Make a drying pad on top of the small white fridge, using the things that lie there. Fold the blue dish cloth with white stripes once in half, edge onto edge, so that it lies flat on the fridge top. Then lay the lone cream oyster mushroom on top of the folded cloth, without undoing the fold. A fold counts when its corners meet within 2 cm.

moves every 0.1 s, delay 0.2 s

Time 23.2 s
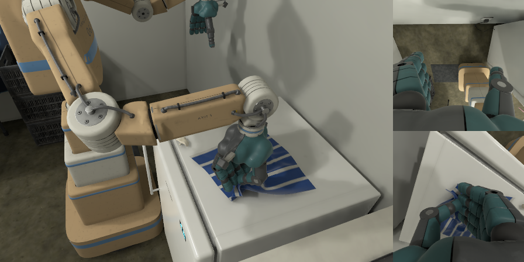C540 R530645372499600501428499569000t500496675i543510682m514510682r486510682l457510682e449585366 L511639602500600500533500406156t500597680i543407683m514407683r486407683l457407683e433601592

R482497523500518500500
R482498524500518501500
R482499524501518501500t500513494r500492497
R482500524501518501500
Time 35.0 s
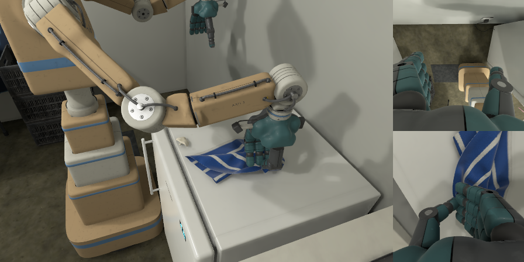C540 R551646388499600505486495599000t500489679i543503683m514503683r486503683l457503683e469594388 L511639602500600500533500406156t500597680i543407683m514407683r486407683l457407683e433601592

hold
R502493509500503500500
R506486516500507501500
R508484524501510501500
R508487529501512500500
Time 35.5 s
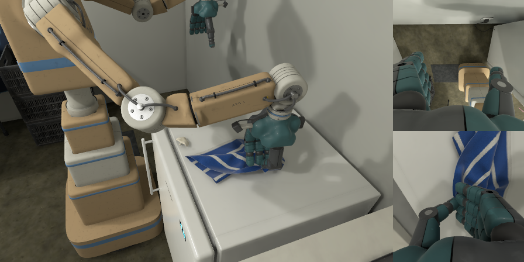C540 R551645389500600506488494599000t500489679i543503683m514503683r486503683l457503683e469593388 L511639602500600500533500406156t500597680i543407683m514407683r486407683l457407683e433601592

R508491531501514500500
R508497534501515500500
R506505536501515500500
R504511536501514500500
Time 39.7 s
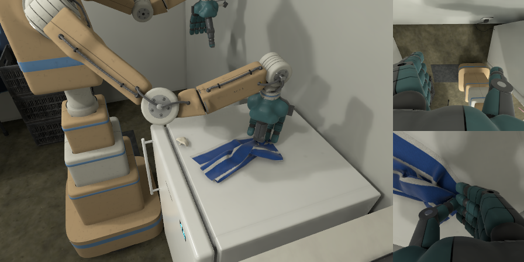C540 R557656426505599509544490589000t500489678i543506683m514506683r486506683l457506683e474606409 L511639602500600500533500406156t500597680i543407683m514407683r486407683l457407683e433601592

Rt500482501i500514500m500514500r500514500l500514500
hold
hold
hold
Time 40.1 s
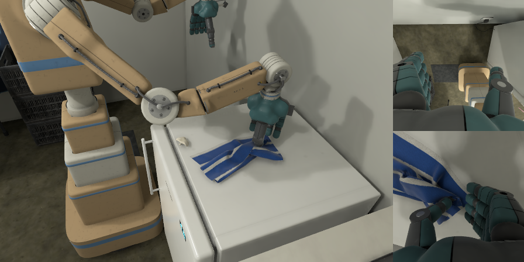C540 R557656426505599509544490589038t500467680i543531684m514531684r486531684l457531684e474606409 L511639602500600500533500406156t500597680i543407683m514407683r486407683l457407683e433601592

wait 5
R500499502
R499493501498500501500
R498487501497500501500
R497483502497500502500
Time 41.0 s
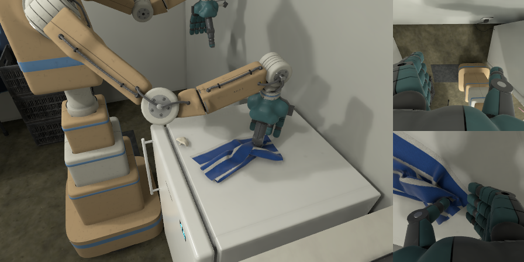C540 R557656426505599509544490589044t500464680i543533684m514533684r486533684l457533684e474606409 L511639602500600500533500406156t500597680i543407683m514407683r486407683l457407683e433601592

R497481502497500502500
R497481502496500502500
R497483501496500502500
R498484502497499502500
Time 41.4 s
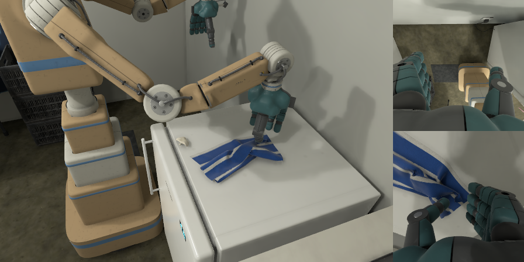C540 R556648426503600505545494589044t500463680i543533684m514533684r486533684l457533684e476604410 L511640602500600500533500406156t500597680i543407683m514407683r486407683l457407683e433601592

R498488501497499502500
R499495501
hold
hold
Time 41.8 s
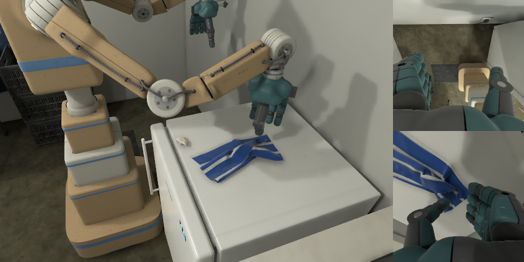C540 R555641425501600500545500590044t500463680i543533684m514533684r486533684l457533684e479601411 L511639602500600500533500406156t500597680i543407683m514407683r486407683l457407683e433601591

hold
hold
R499502503
R499502504
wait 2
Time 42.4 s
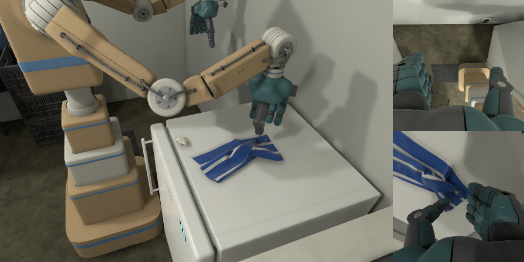C540 R555641425500600500544500590044t500463680i543533684m514533684r486533684l457533684e479601412 L511639602500600500533500406156t500597680i543407683m514407683r486407683l457407683e433601591

R498502498500504500500t500499500i500501500m500501500r500501500l500501500
R497503493500507500500t500493500i500507500m500507500r500507500l500507500
R497504490500509500500t500488500i500512500m500512500r500512500l500512500
R497504490501510501500t500483500i500516499m500516499r500516499l500516499
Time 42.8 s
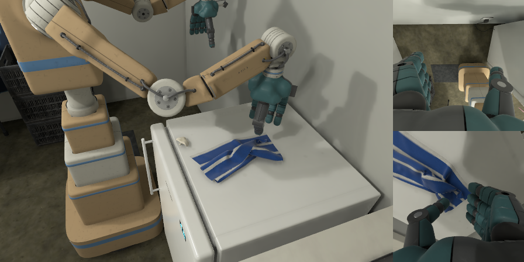C540 R554641425500600500547500588044t500463680i543533684m514533684r486533684l457533684e478601411 L511640602500600500533500406156t500597680i543407683m514407683r486407683l457407683e433601591

R496505489501511501500t500481500i500518499m500518499r500518499l500518499
R496505488500512500500t500480500i500518500m500518500r500518500l500518500
R496505488500512500500
R495505488500512500500i500507500m500507500r500507500l500507500
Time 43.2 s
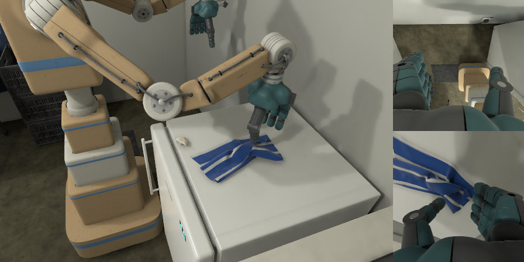C540 R553642420500600501560500580074t500450680i543549683m514549683r486549683l457549683e476601406 L511639602500600500533500406156t500597680i543407683m514407683r486407683l457407683e433601592

R495504487500512500500
R495505487500513500500
R496505487500513500500
R496505488500512500500
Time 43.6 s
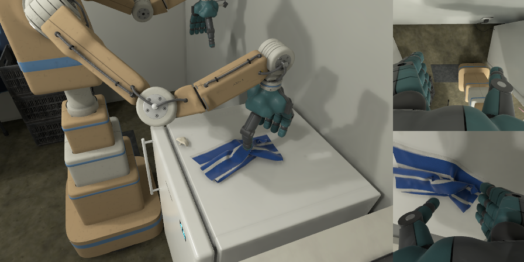C540 R551644413501600501574499567100t500436681i543562684m514562684r486562684l457562684e473601400 L511639602500600500533500406156t500597680i543407683m514407683r486407683l457407683e433601592

R496504488500512500500
R496505488500512501500
R495505488500512501500
R496506489500511500500
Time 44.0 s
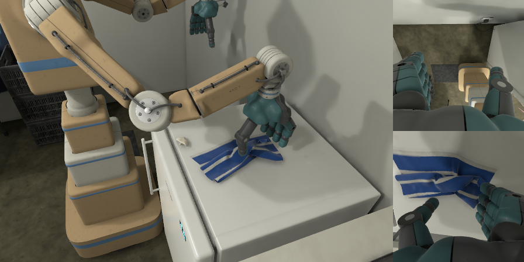C540 R549645407502600501586498551101t500436680i543562684m514562684r486562684l457562684e470601395 L511639602500600500533500406156t500597680i543407683m514407683r486407683l457407683e433601592

R497515494500507500500
R499523499
R500525503500500500500
R500521503
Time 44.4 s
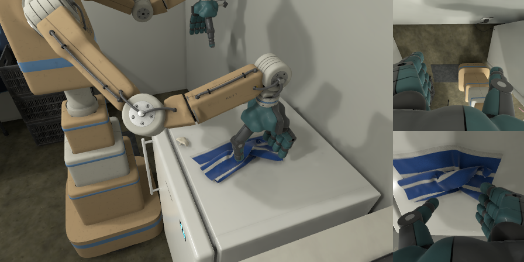C540 R548649401502600501593498537101t500435680i543562684m514562684r486562684l457562684e467601391 L511639602500600500533500406156t500597680i543407683m514407683r486407683l457407683e433601592

R500515503
R500510502
hold
hold
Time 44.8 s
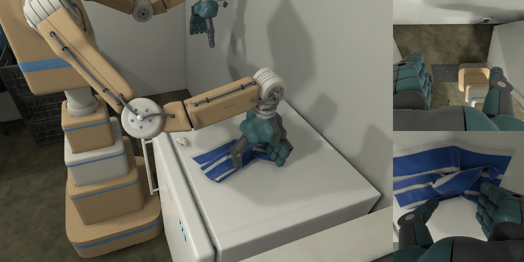C540 R548658401502600501593498537101t500435680i543562684m514562684r486562684l457562684e466605393 L511639602500600500533500406156t500597680i543407683m514407683r486407683l457407683e433601592

R500504503t500499500
hold
Rt500497500i500503500m500503500r500503500l500503500
R500504504t500496500
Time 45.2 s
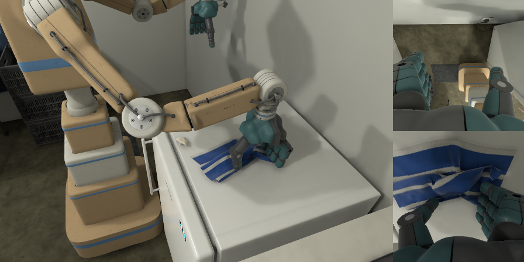C540 R548658401501600500593499537101t500435680i543562684m514562684r486562684l457562684e466605393 L511639602500600500533500406156t500597680i543407683m514407683r486407683l457407683e433601592

R501504505500498499500
R502505505t500494500i500504500m500504500r500504500l500504500
R502505505501498499500i500502500m500502500r500502500l500502500
R502504505t500492500i500505500m500505500r500505500l500505500
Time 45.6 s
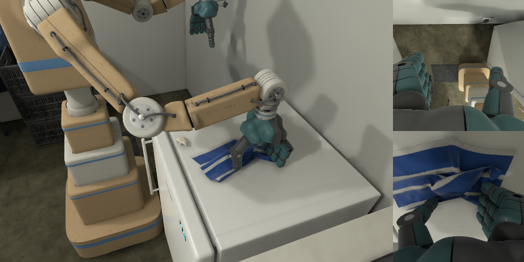C540 R548658401501600500593499538106t500433680i543564684m514564684r486564684l457564684e466605394 L511639602500600500533500406156t500597680i543407683m514407683r486407683l457407683e433601591

R502505504501499499500t500494500i500503500m500503500r500503500l500503500
R502505504500498499500t500491500i500506500m500506500r500506500l500506500
R501505505t500494500i500503500m500503500r500503500l500503500
R501504505501498499500t500492500i500506500m500506500r500506500l500506500
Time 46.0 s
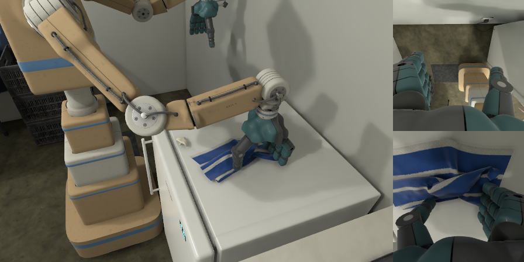C540 R549659402501600500592499539116t500426680i543568684m514568684r486568684l457568684e468605396 L511639602500600500533500406156t500597680i543407683m514407683r486407683l457407683e433601591

R502504505i500504500m500505500r500504500l500504500
R502505505501499499500t500492500i500506500m500508500r500506500l500506500
R501505505500499499500m500507500
R501505505500499499500t500494500i500505500m500508500r500505500l500505500
